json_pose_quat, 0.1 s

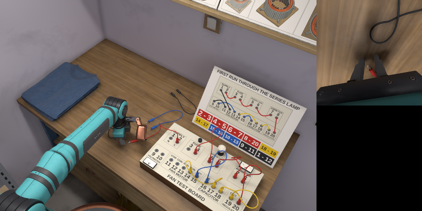R 420 -121 19, 0 -5 -100, 100 5 0, 26. Camera -350 -359 1153, 66 6 -75, 9 -100 -1
{"arm": {"position": [0.420, -0.121, 0.019], "rotation": [0.018, 0.689, 0.724, -0.016], "gripper": 0.026}}

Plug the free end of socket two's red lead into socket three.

{"arm": {"position": [0.421, -0.129, 0.045], "rotation": [-0.019, 0.689, 0.724, 0.015]}}
